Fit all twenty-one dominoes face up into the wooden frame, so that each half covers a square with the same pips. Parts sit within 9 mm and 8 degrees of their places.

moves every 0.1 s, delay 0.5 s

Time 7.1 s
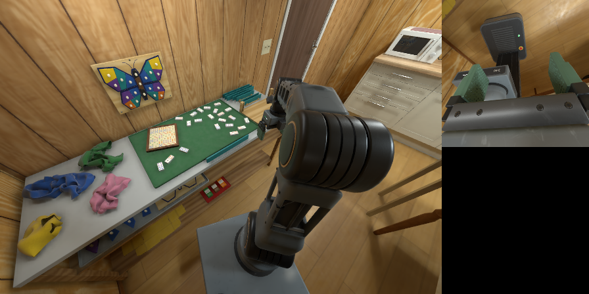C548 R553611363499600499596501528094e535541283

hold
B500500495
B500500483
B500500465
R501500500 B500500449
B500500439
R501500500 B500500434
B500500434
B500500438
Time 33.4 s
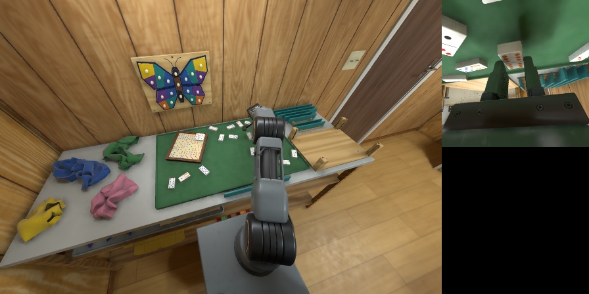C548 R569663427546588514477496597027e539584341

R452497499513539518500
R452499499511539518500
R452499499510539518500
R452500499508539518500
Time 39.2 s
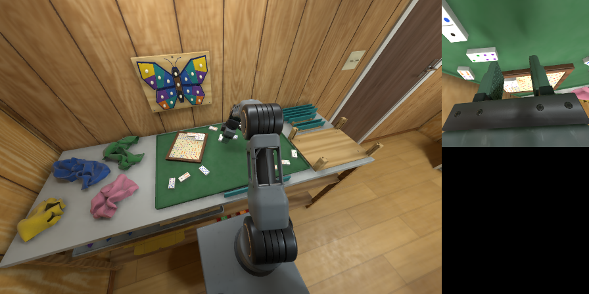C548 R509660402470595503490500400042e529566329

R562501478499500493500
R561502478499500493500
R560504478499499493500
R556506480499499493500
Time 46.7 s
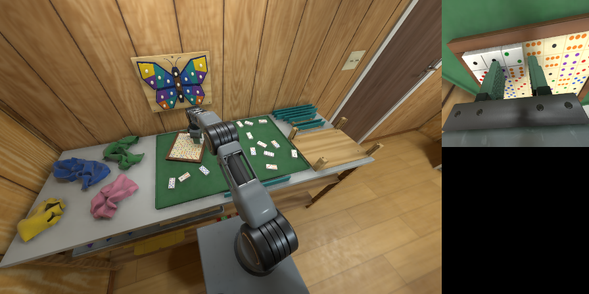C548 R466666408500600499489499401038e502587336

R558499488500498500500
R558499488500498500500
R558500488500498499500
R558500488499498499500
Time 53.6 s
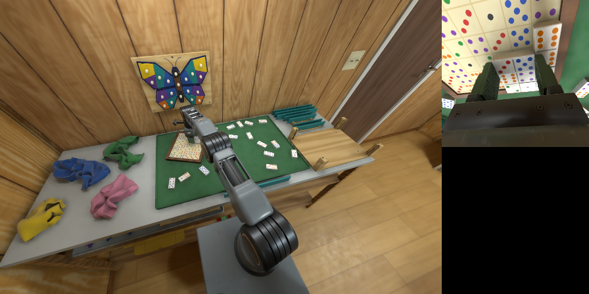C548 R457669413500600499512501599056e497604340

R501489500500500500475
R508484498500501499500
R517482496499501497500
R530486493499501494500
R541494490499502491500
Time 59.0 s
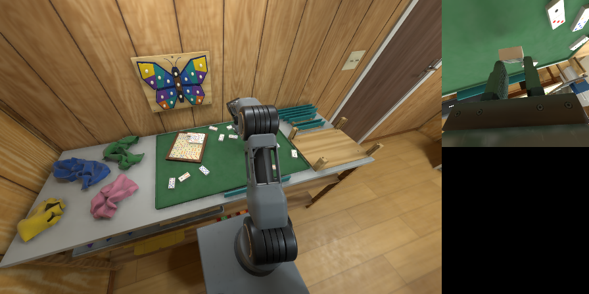C548 R530652399531593478593476530027e525570332

R436500519502541520500
R436500520498540521500
R435502520495539522500
R435505519492538523500
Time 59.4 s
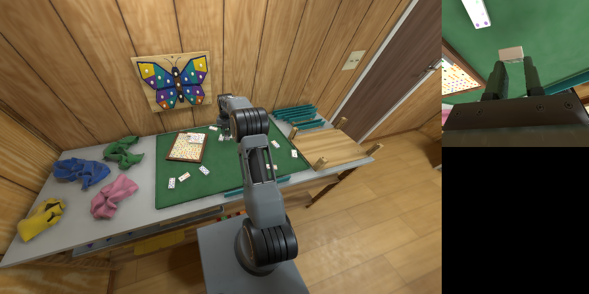C548 R502652407498599487594498466027e519574335

R437508519489536524500
R442511518487532523500
R449513516487527521500
R459514512488520517500
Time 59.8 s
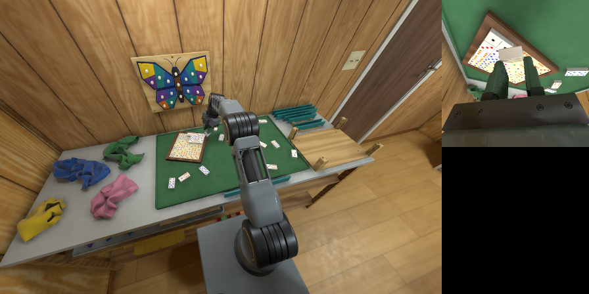C548 R473652415463593497555519418027e514582338

R470514510490515513500
R481512507494510509500
R490509504497505505500
R496505501498502502500
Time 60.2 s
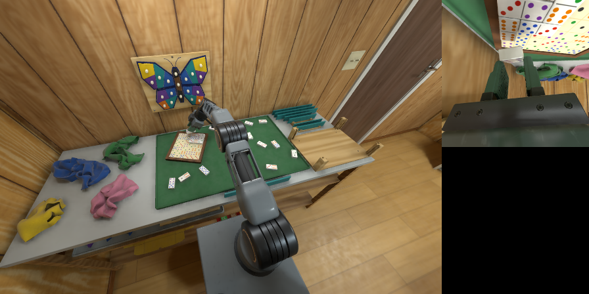C548 R448656422436576505505511401027e508596342

hold
hold
hold
R501505501
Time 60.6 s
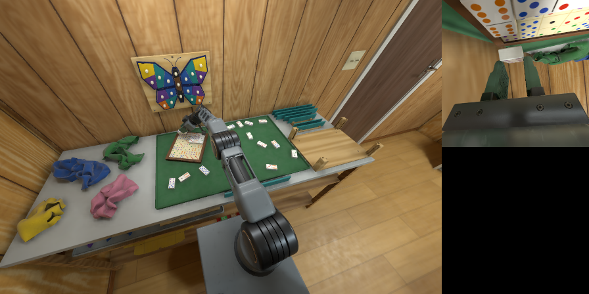C548 R439660425427567509488500401027e505607344

R501509501
R502509501
R503507501
R502506501
R501506501
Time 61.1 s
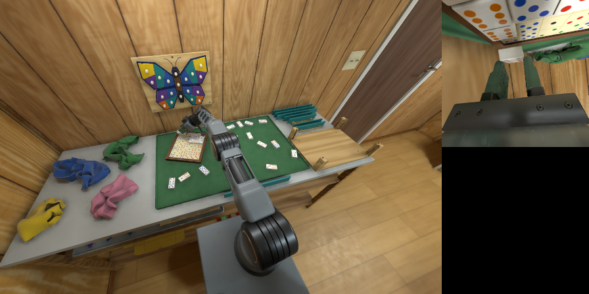C548 R438661425426567508488499401027e505608344

R500504501
R500502500500500500511
hold
hold
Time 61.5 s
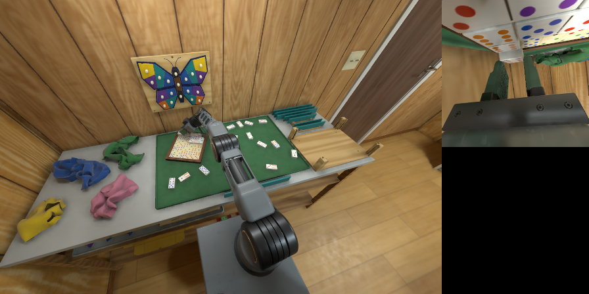C548 R439665426426567508488499401027e505611345

hold
hold
hold
R500499500
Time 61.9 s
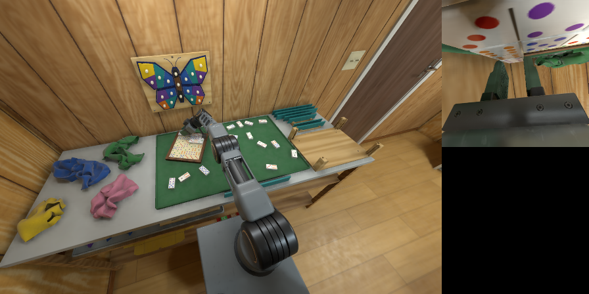C548 R439666426426567508488499401027e505612345

R500495500
R501489499500500500504
R502483492500498498500
R503480482500494495500
R505488468500490490500
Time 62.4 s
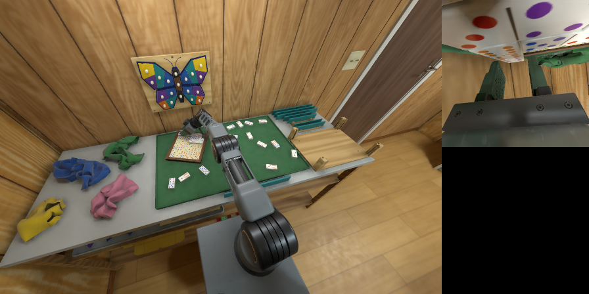C548 R439666426426567508488499401038e505612345

R508498456500487486500
R510501444500483483500
R511502437502481480500
R512503433504480479500
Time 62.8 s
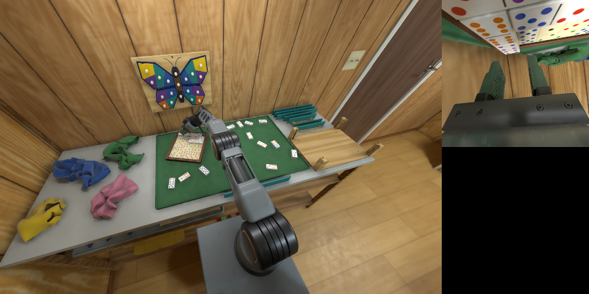C548 R440661423428569507490499400040e505606344

R512504432505479479500
R512504433506479480500
R512505434507480480500
R511507440508482482500
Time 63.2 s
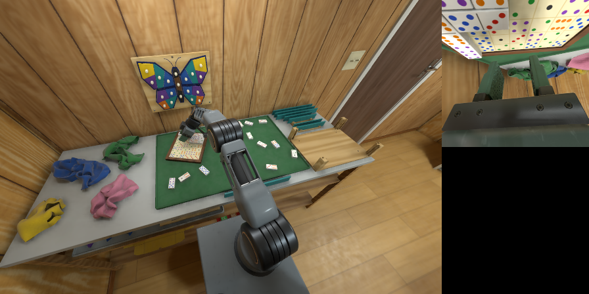C548 R444659399448585492515500401042e503581333

R510509447508484485500
R508511458507487489500
R505511469505490492500
R503509480503494495500
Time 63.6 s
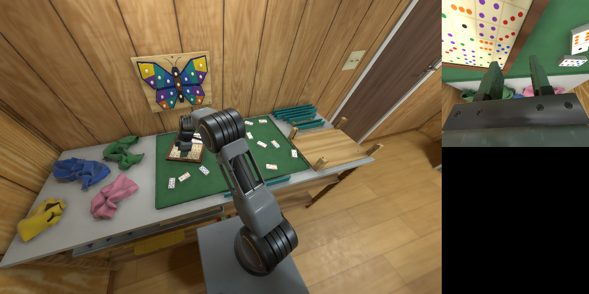C548 R450661370478597490545500410042e501564317

R502505489502496497500
R501503495
R500501499
hold
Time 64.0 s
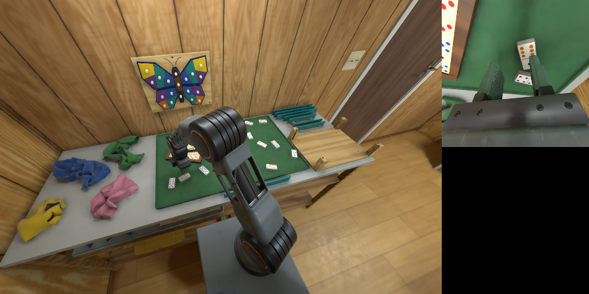C548 R453665351497600498562500421042e498558307

hold
R500507500500501500496
R500513500
R500513500
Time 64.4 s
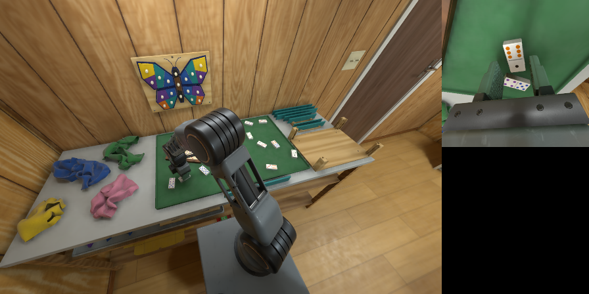C548 R454667348500600500565500424042e498557305

R500510500
R500507500
R500504500500500500482
hold
hold
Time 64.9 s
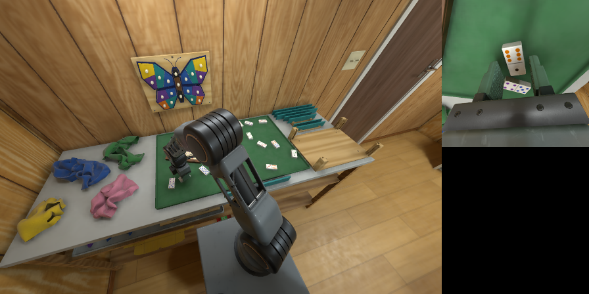C548 R454670348500600500564500423042e496559307

hold
R500499500
R500492500
R500484501500499500490
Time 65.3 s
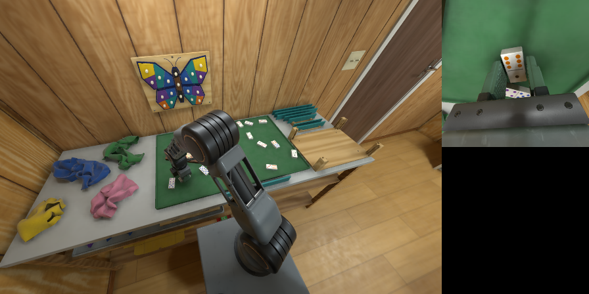C548 R454673348500600500564500423028e495560308

R502478507500497500500
R504476514500494500500
R507479524500489500500
R510484534500485499500
R512492543500482499500
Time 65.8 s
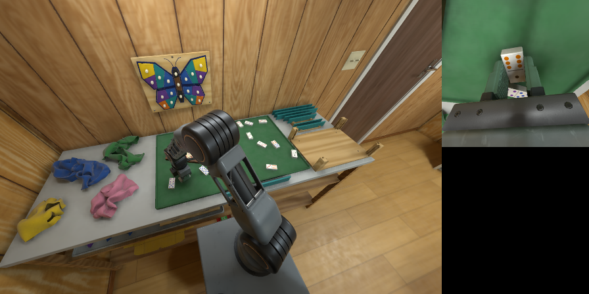C548 R454671348500600500564500423027e497558306

R514498549500479500500
R514501551500477500500
R514502550500477500500
R513503546501480500500
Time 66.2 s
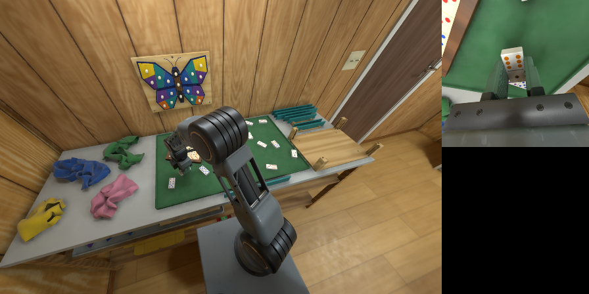C548 R456661356500600500573500432027e500557308

R512505541501482500500
R509506532501486500500
R507507523500489500500
R504506514500493500500
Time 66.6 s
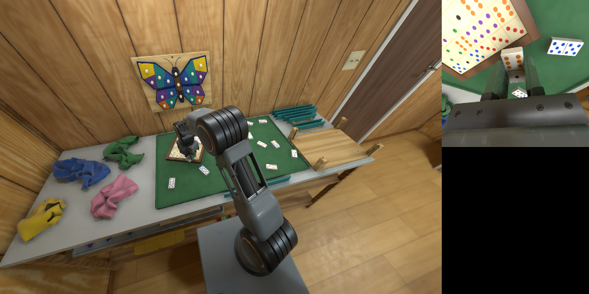C548 R462660377500600499591499459027e502565320

R502504508500497500500
R501501504
R500500501501499500500
R500500500
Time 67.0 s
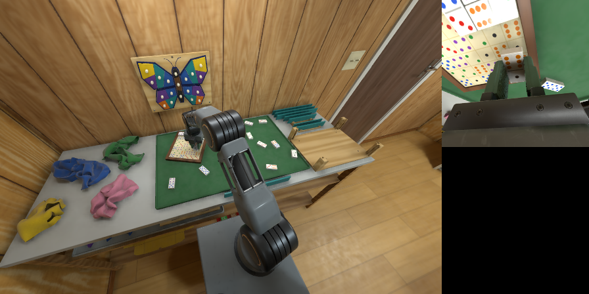C548 R466663394500600499598500483027e502574328

R500500499500500500500
R500501499
R500504499
R500508499499500500500
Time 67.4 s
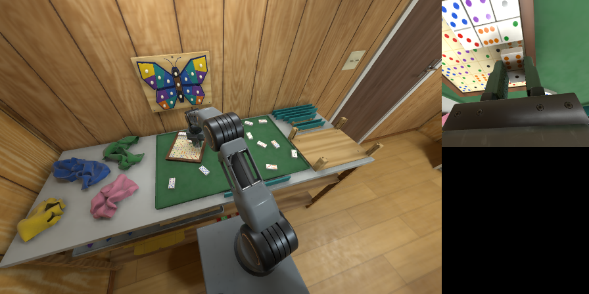C548 R467664397500600499599500488027e503576329

R501509500
R502507502
R502506501
R501506501
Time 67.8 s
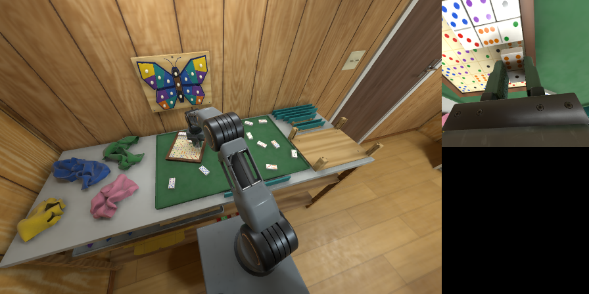C548 R467665397500600500599500488027e502576330

R500504500
R500502500500500500511
hold
hold
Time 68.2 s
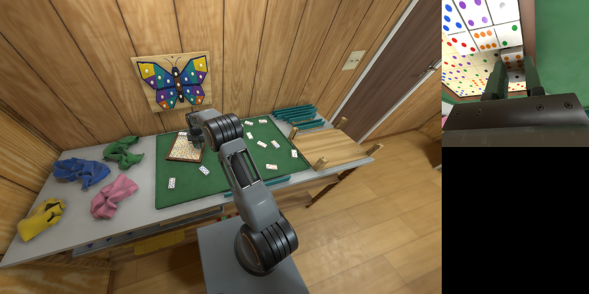C548 R468668397500600499599500488027e502578331

hold
hold
hold
hold
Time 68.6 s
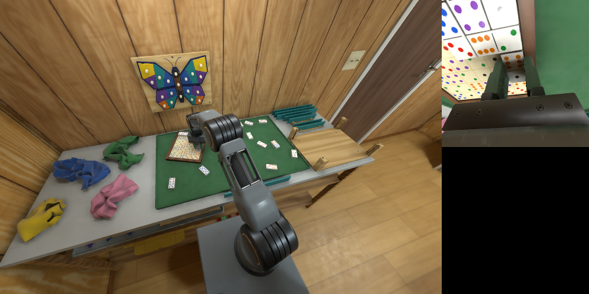C548 R468670397500600499599500488027e502578331

hold
R500499500
R500494500
R502489500500501500504
R508483497500504500500
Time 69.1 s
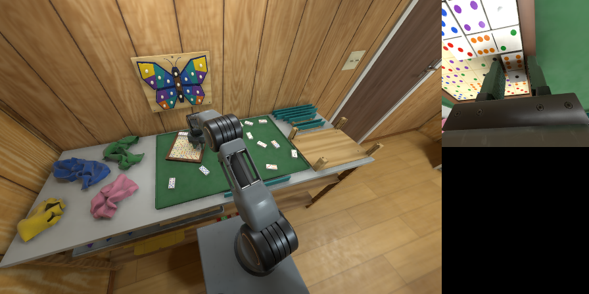C548 R468670397500600499599500488038e502578331

R517480494500507500500
R530485491500513500500
R542495487500519500500
R553500483500524500500
R560500480500527500500
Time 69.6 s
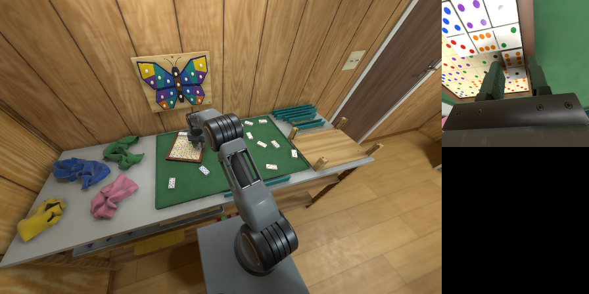C548 R468667397500600499599500487038e503577330

R563500479500528500500
R563500480500528500500
R563500480500528499500
R563500479500528499500
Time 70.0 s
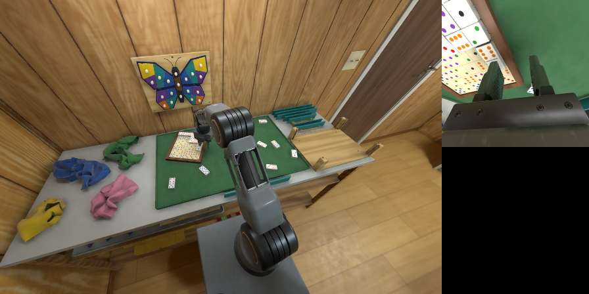C548 R483661392499600499593500464042e512565324

R563500479500528499500
R563500480499529500500
R563501480499529500500
R563502480500528499500
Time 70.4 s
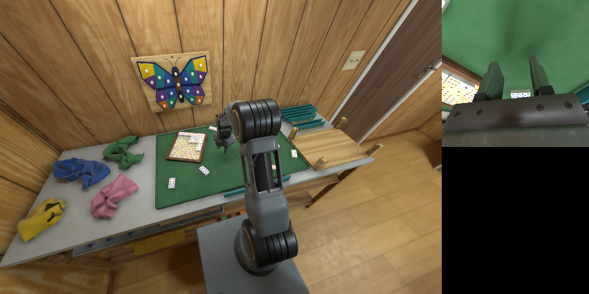C548 R511661383499600500570501429042e525556318

R558504482500525499500
R551507484500522499500
R540509488500518499500
R530510491499513499500
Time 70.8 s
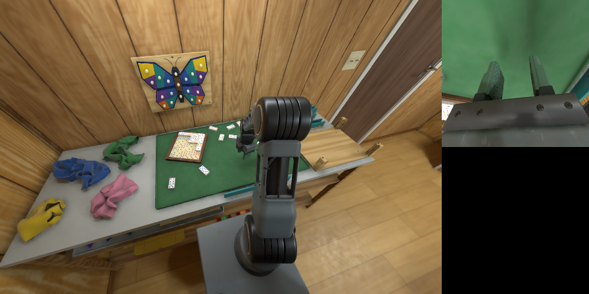C548 R538661374499600500533500406042e537552312

R519508495499508500500
R511505498500505500500
R504503499
R501501500
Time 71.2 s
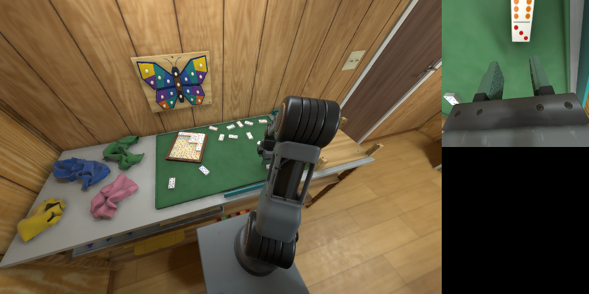C548 R562664366499600500497500400042e545552310

hold
hold
R500507500500500499496
R500513500
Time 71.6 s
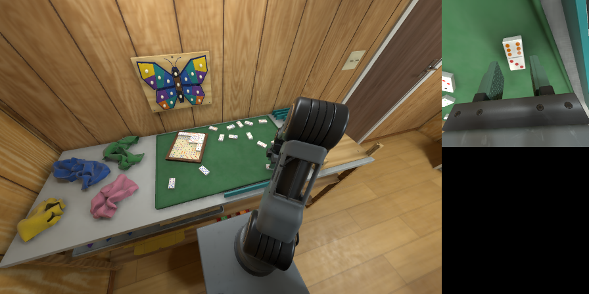C548 R569667364499600500485500401042e549553311

R500513500
R501510500
R500507500
R500504500500499500482
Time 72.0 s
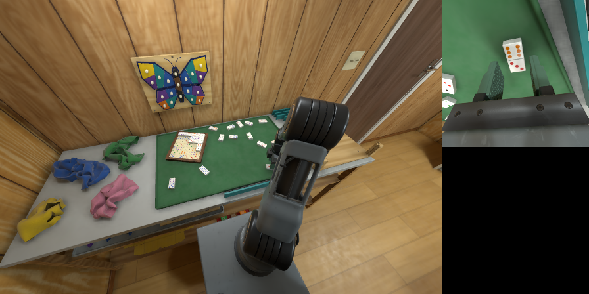C548 R570668364500600500485500401042e549554312

hold
hold
hold
R500499500
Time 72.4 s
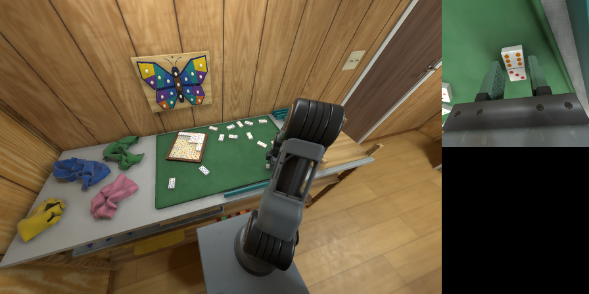C548 R570672364500600500485500401038e550556315

R500492500
R499484500500500500490
R492478501500497500500
R482476503500492500500
R469476506500487500500
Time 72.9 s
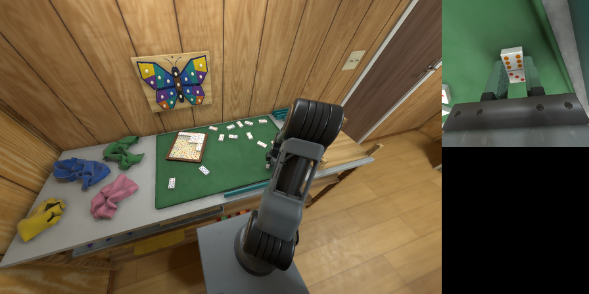C548 R570673364500600500486500401027e550556315

R457479508500482501500
R446488510500476501500
R439497511500473500500
R436500512500472500500
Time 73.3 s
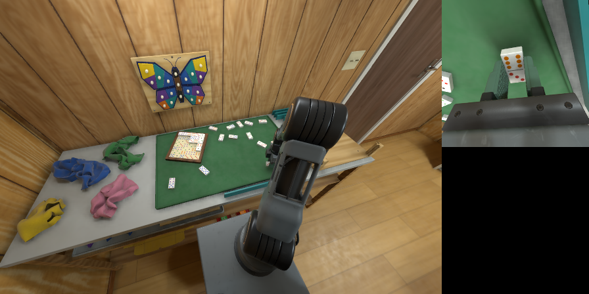C548 R566664365500600500492500400027e546552310

R435500512500472501500
R435500512500472501500
R436501512500472501500
R435501512499471501500
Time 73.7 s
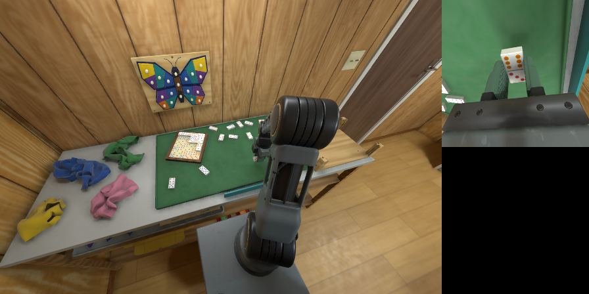C548 R544658369501600500526500403027e536549307

R435501512500471501500
R435502512500472500500
R436503512500473500500
R441505511500474501500
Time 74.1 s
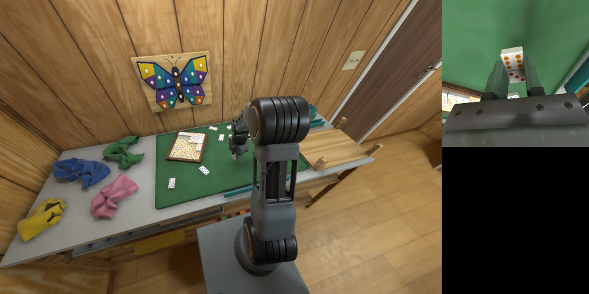C548 R519658373500600500559500419027e529551310

R448507510500477501500
R460509508500482501500
R470510506500487501500
R481508504500492501500
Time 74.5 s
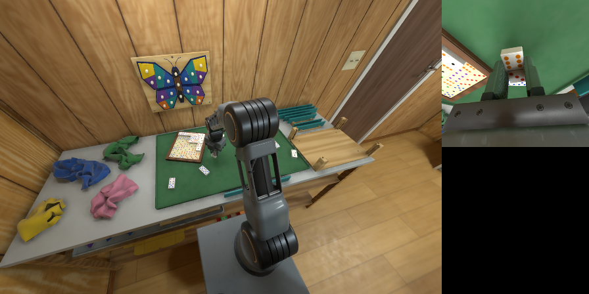C548 R487659379501600499590499456027e513557316

R490506503501495500500
R496503501
hold
R500500500
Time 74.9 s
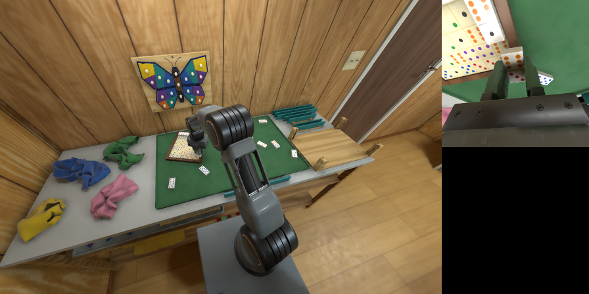C548 R469663382500600499599500483027e504565321

hold
R500501500
R500504500
R501508499
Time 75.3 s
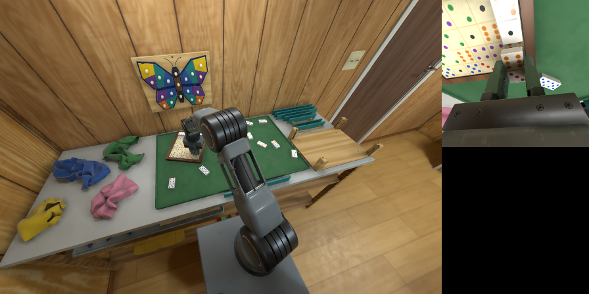C548 R466664382500600500599500488027e502567322

R501509500
R502507502
R502506502
R501505501500500501500
R500504500
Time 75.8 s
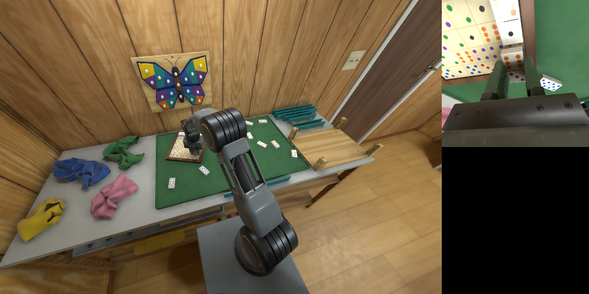C548 R466666382500600500599500488027e502567322

R500502500500500500511
hold
hold
hold
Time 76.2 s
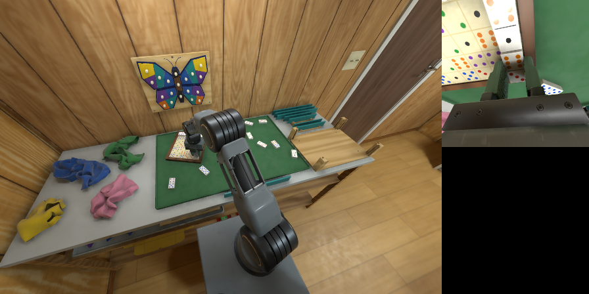C548 R466669383500600500599500488027e502569323

hold
hold
R500499500
R500495500
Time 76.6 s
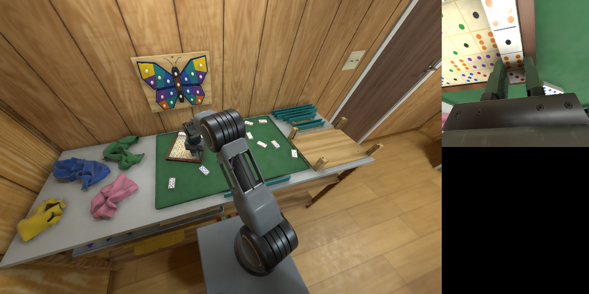C548 R466670383500600500599500488027e502569324

R502489500500501500533
R508482500500503500500
R517479500500505500500
R530486501499510500500
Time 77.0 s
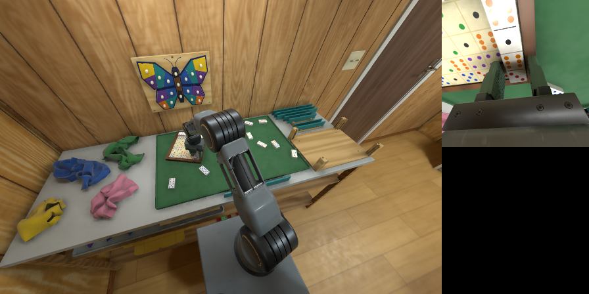C548 R466669383500600500599500488038e502569324

R541495502499514500500
R552500502500517500500
R559500502500520500500
R561500502500521499500
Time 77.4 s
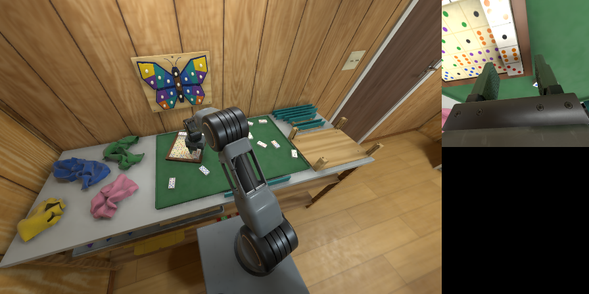C548 R470663383499600500599501484065e505565321

R561501503500521499500
R562500502500521500500
R562500502500521500500
R562500502500521499500
